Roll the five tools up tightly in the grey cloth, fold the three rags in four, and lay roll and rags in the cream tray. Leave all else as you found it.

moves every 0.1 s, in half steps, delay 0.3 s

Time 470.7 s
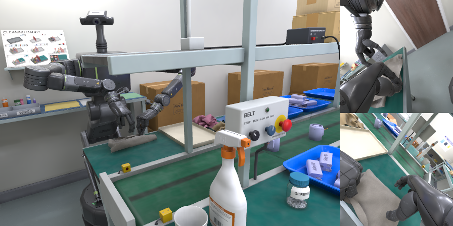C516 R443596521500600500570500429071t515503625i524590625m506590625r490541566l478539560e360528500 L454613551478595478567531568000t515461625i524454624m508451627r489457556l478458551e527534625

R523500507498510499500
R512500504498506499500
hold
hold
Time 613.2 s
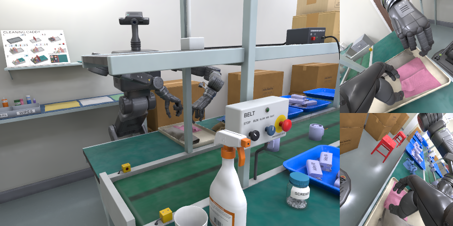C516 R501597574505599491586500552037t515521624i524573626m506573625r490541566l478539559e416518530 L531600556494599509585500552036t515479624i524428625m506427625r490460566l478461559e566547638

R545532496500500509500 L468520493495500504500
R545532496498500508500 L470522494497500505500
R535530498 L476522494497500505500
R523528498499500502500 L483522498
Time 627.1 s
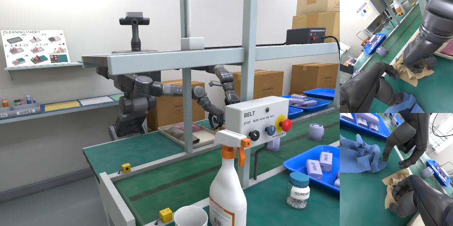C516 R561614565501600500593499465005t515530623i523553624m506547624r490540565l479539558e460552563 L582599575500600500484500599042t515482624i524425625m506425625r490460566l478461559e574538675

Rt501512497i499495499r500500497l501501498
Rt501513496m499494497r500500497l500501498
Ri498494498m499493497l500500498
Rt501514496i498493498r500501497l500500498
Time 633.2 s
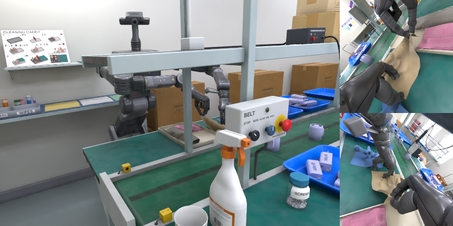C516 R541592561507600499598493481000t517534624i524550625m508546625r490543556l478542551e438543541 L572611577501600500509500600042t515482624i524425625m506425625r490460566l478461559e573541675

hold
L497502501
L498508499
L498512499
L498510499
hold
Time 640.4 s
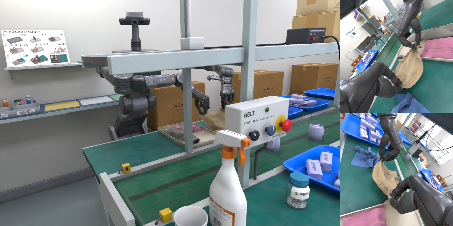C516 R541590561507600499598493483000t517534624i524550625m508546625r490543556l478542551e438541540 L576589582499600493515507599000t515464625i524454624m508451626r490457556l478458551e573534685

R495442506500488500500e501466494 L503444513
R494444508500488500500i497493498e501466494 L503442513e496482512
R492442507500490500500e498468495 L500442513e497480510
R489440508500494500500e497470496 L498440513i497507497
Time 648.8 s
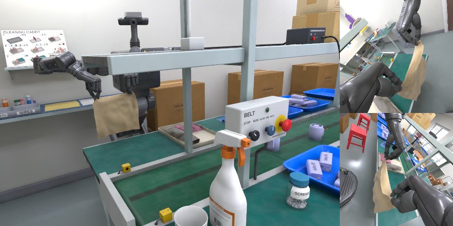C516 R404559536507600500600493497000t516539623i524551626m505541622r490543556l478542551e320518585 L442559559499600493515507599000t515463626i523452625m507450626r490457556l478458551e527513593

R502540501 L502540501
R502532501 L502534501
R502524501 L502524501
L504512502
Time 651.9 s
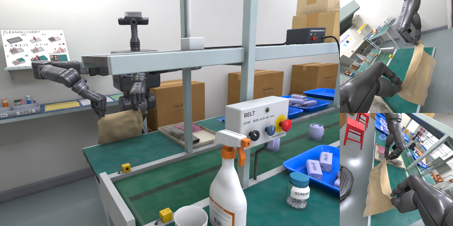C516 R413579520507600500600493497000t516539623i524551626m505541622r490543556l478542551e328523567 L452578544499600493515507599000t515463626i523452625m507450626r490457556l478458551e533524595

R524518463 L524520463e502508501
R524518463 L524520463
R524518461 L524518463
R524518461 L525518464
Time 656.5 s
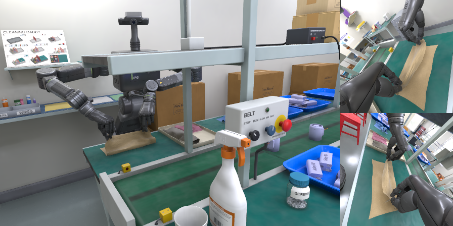C516 R422601507507600500600493497000t516539623i524551626m505541622r490543556l478542551e339533553 L462601528499600493515507599000t515463626i523452625m507450626r490457556l478458551e533541597

R492520521499500502500 L493520519503504499500
R497520510500500504500 L495520509503506499500
R503520504 L500520500504506500500
R507518499500500504500 L501518494
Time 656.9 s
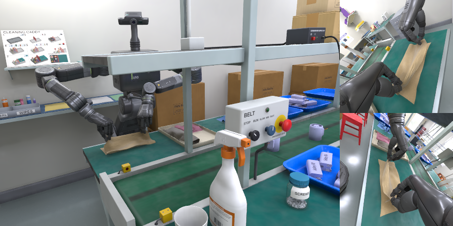C516 R419605512507600500600493497000t516539623i524551626m505541622r490543556l478542551e336532556 L460605532500600494516506598000t515463626i523452625m507450626r490457556l478458551e533542597

R510516498 L500516491503502499500
R511516497500500504500 L499516493503502499500
R511516497 L499516493503502499500
R511514497 L501514494502502501500
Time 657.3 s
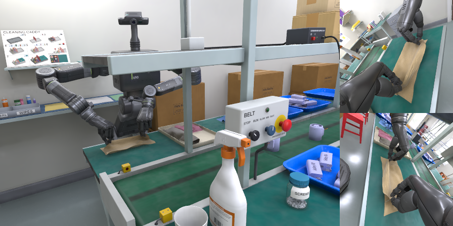C516 R420609512504600500600496497000t516539623i524551626m505541622r490543556l478542551e338534554 L460609531500600496519504598000t515463626i523453625m507450626r490457556l478458551e531544597

R507508499499500502500 L500510496
R504504500
hold
R501498503 L501498503500500500500
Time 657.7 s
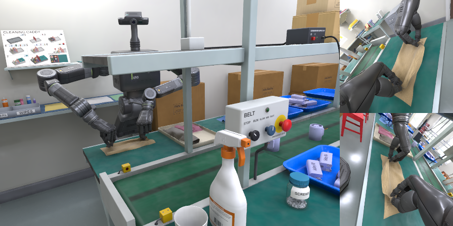C516 R422613511502600500600498497000t516539623i524551626m505541622r490543556l478542551e340535552 L460612529500600498520502598000t515463626i523453625m507450626r490457556l478458551e530545597

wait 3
R502492501 L503492499
R502486496 L504486497
R504478493 L507480495
R503474490 L508476493
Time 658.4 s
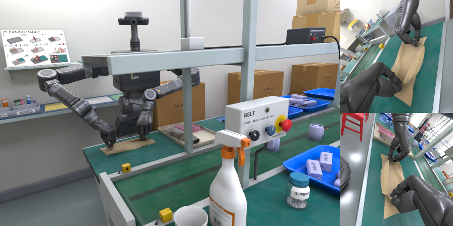C516 R422613511502600500600498497000t516539623i524551626m505540622r490543556l478542551e340536552 L460613529500600498520502598000t515463626i523453625m507450626r490457556l478458551e530546597

R505476491 L509476491
R505484489 L510482489e498482495
R508494488 L511492488
R509502491 L508502488
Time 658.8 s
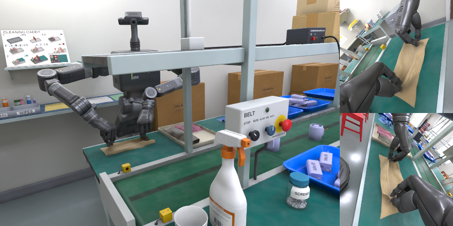C516 R422609509502600500600498497000t516539623i524551626m505540622r490543556l478542551e340535552 L461609528500600498520502598000t515463626i523453625m507450626r490457556l478458551e531543596

R506510496500504500500 L503512495
R502514501499506497500 L499516502
R499518506499506497500 L495520504
R498518508499504497500 L495520504
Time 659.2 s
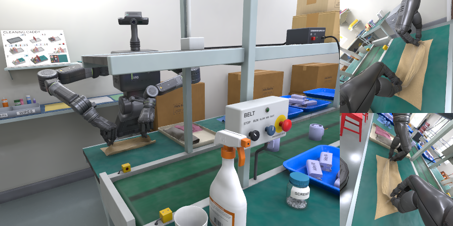C516 R424609507502600500600498497000t516539623i524551626m505540622r490543556l478542551e342536551 L463609525500600498520502598000t515463626i523453625m507450626r490457556l478458551e530542596

R501516507500504500500 L497516505
R500512504500504500500 L500512504
L501506503
R501500503
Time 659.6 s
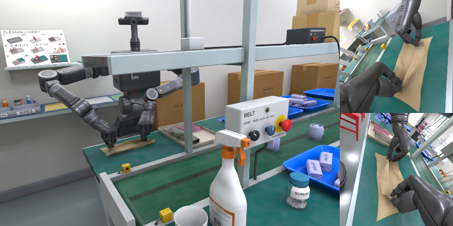C516 R423613507504600500600496493000t516539623i524551626m505540622r490543556l478542551e342537551 L461613525500600498520502598000t515463626i523453625m507450626r490457556l478458551e529545596

hold
hold
R498500504t500509497i498493498m500501500r500500501 L502502505500496500500t502481493i498505498m498507496r500500501
R495500502500498500500t500498500i500505500m501513503r500499502l500500502 L502502510500494500500t501495497i501493501m499495499r500501502l500500502
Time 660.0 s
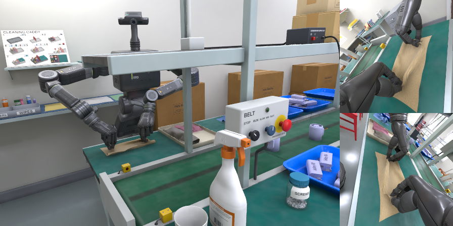C516 R423614507503600500600497491000t516539623i524551626m505540622r490543556l478542551e342537551 L461614525500600498520502598000t515463626i523453625m507450626r490457556l478458551e529546596

R492500503t499485501i500518500m501524504r500499505l501497505 L501502512500492500500t500511499i502479502m500482500r500501505l501503505
R492500503500498500500t499480501i501522500m501527503r500498505l501497507 L502502510500492500500t501517499i501477501m501478500r500502505l501503507
R492500503i499519499m501523501r500499504 L501500512500490500500t500520500i500476498m500478500r500501504
R494500504t499489501i499516498m501521500l500500504 L501500512500490500500t500511500i499480497m500484499l500500504
R492500503501498498500t500491501i499507499m501510500r500500502l500500502 L501500512500490500500m500489499r500500502l500500502
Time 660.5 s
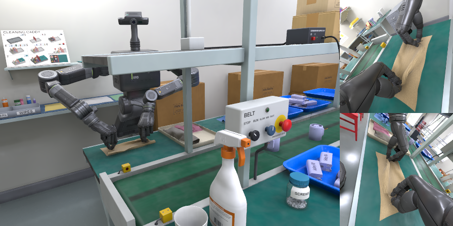C516 R422614508504600500600496492010t516532623i524560626m505555624r490542559l479540554e341537552 L461614527500600498517502599008t515465624i524444627m506440625r490458559l478460554e529546597

R492500503t499491501i500501500m500502500r500500502 L502498510500492500500i500499500r500500502
R489500503t500491501i500496501m500497501r500500502 L501498512500492500500t500497500i500499501m500496500r500501503
R489500503t499497501i500501501m500501500r500499503 L501500512500492500500t500492499i500502501m500503500l501500499
R489502503498498499500t500505500i500500501m500500499r500499501l500500499 L499500511500492500500t500486498i500504501m500508500r500500498l501500497
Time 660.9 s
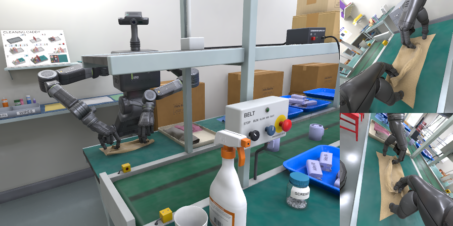C516 R422614508505600500600495493040t515523624i523578624m507578625r490541563l478539559e341537552 L461614528500600498510502599042t515478624i523421623m506421624r490459563l478461559e529548597

R490502502t500510499i500498500m500497499r500500497l501500497 L499498511501492498500t501484496i500508500m500511499e496498495
R490502502t500509498r500500497 L499498511500492500500r500500497l501500497e496496495
R494500504500498500500t500506499i500497499r500500497l501501497 L500498509500492500500t499515502i500501500m500501501r500500502l500500502
R498500504t500502500r500500497l501501498 L504498506500494500500r500501503
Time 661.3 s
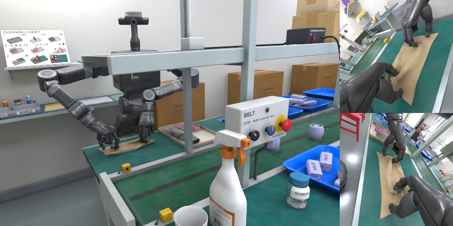C516 R420614508505600500600495494037t516525624i523577626m506576624r490540565l478539559e340536553 L461614530500600498504502600029t516468623i523425625m507424624r490459564l479461558e529548597

Rt500499501l500500498 Lr500500502
Rt500498501i500501500m500501501r500501498l500501498 Lr500500502
Rt500497501r500501500l500501500 Lm500499501l500500501
Rr500500501l500500501
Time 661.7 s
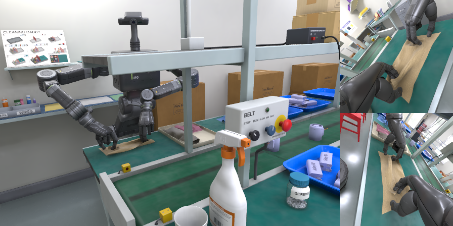C516 R418614508505600500600495495027t516531623i523574625m506572624r490541561l479540555e339536553 L461614532500600498500502600034t515476624i523427625m507427625r490460565l479461559e529548597

Rr500500502l500499502
Rt500497501r500499502l500499502 Lt500502501m499499501
R499498502r500500502 L501498503
R499492502t500496501r500500502l500500502 L501492503
R499484502 L502484501t500499500m500499501
R500474500 L502474501m500499500
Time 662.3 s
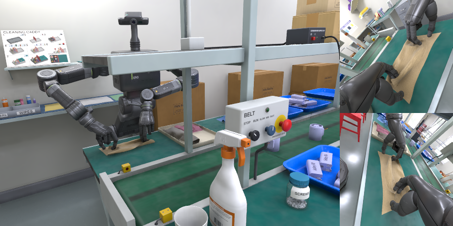C516 R419614508505600500600495495029t515530623i523575625m506573625r490541562l479539556e339536553 L461614532500600498500502600038t515480624i523427625m506427625r490460566l479461560e529548597

R502468501t500492500m500501500r500500502l500500502 L499468502m500500499
R501468503 L498466504
R501472503 L499470502
R501478503 L501476503
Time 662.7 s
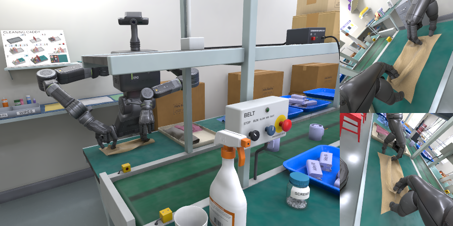C516 R418611508505600500600495495033t515526624i523575625m506573625r490541564l478539558e338535554 L461611532500600499500501600038t515480625i523427625m506426626r490460566l479461560e529546596

R502484501 L501486503
L501492503
R501496503
hold
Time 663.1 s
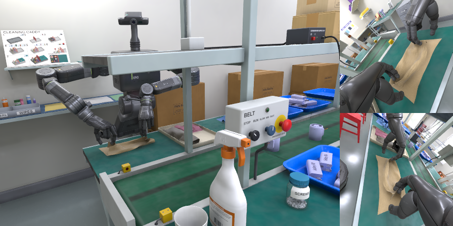C516 R418606508505600500600495495040t515519624i523575625m506574625r490541565l478539560e337533555 L461606532500600498500502600038t515480625i523427625m506426625r490460566l479461560e530544596

hold
hold
R506500501500500496500 L503500490494500499500
R513502500500500491500 L505502478488500501500
R521506497498500486500 L508508466482500500500
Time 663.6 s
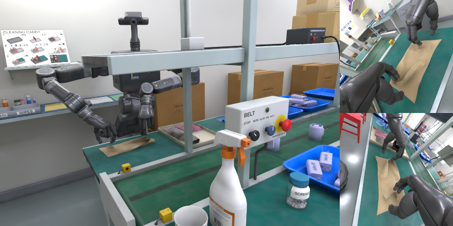C516 R418606508505600500600495495040t515519624i523575625m506574625r490541565l478539560e337533555 L461605532500600498500502600038t515480625i523427625m506426625r490460566l479461560e530544596

R526510498497500483500e508506493 L511512461478500500500e495514502
R518516500 L508516471
R508518502 L504518488493500501500
R503520504 L500520500
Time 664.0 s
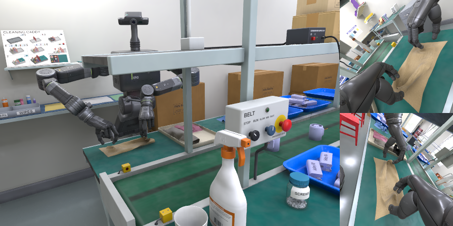C516 R422608507514599499599486495040t515519624i523575625m506574625r490541565l478539560e338535554 L463607525501599488500512599038t515480625i523427625m506426625r490460566l479461560e529546597

R501520503 L500522504
R498516504 L499516506
R495510506 L499510511
R492502507 L496504516
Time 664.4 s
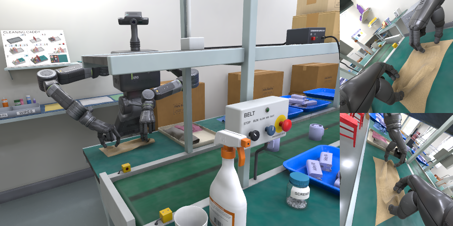C516 R423612507515599499599485495040t515519624i523575625m506574625r490541565l478539560e340536553 L463611523500599485500515599038t515480625i523427625m506426625r490460566l479461560e529549597

R489502508 L494502520
R488502510 L494500521
R487502512t500497501 L494498521t500502500
R486500511t501496501 L496498521
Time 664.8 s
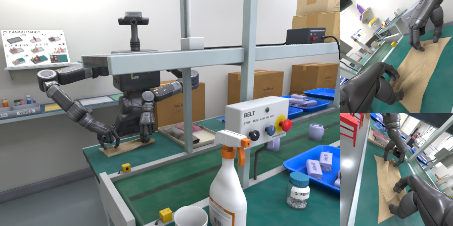C516 R422613508515599499599485495038t515522624i523575625m506574625r490541565l478539560e339536553 L462613525500599485500515599036t515478624i523427625m506426625r490460566l479461560e529550598

R487500509t501494501 L494498520t501503500e503498499
R487502509t501493501 L494498521e501498498
R488500510 L494498520
R488496510t501492501 L495494518
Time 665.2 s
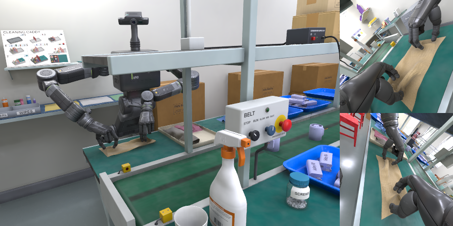C516 R420613509515599499599485495037t515523624i523575625m506574625r490541565l478539560e338535555 L461613529500599485500515599037t515479624i523427625m506426625r490460566l479461560e530551598

R491490509 L497486514t500502500
R495478506t501494501 L497474510t500501500
R498466504t501498500 L500466504t500499500
R502466501t500503500 L501468503
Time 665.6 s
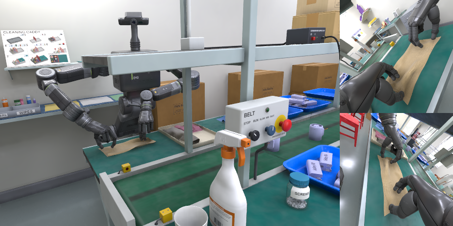C516 R417612510515599499599485495042t515517625i523575625m506574625r490541565l478539560e336534556 L460612533500599485500515599039t515481624i523427625m506426625r490460566l479461560e530551598

R502474501 L502476501
R501486503
Rt499502499
hold
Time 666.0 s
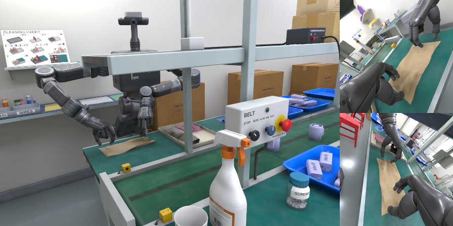C516 R417607510515599499599485495042t516517625i523575625m506574625r490541565l478539560e335532557 L460606533500599485500515599038t515480624i523427625m506426625r490460566l479461560e531548598

Rt500501500
hold
L504498500503500499500
L511498497509500500500
L516498490515500501500e499478493
L523502485522500500500
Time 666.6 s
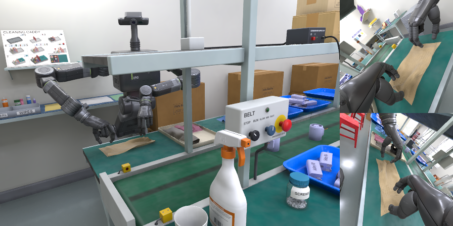C516 R417607510515599499599485495040t515519624i523575625m506574625r490541565l478539560e335532558 L460606533500599485500515599038t516480624i523427625m506426625r490460566l479461560e531548598

L527502482530500499500
L529502483531500500500
L525504486527500500500
L516508490516500499500
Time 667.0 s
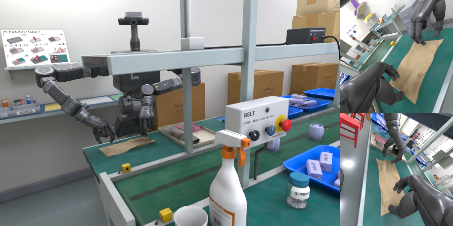C516 R417607510515599499599485495040t515519625i523575625m506574625r490541565l478539560e335532558 L463607531501600497500503600038t516480624i523427625m506426625r490460566l479461560e531543596

L509514496509500500500
L504518500
L502520501
L504516500
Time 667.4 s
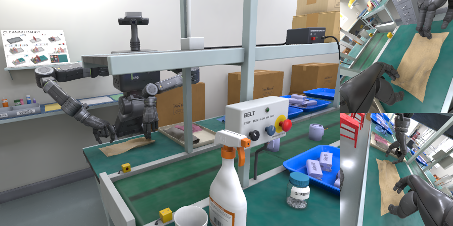C516 R417607510515599499599485495040t515519625i523575625m506574625r490541565l478539560e335532558 L468608528501599513500487599038t516480624i523427625m506426625r490460566l479461560e529543595

L506510496
L511504492
L513500491
L513498491
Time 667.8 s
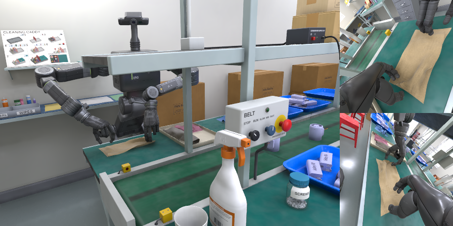C516 R417607510515599499599485495040t515519625i523575625m506574625r490541565l478539560e335532558 L468612528500599514500486599038t516480624i523427625m506426625r490460566l479461560e528545596

L513492491
L510484494
L506474496
L502468501e502478496
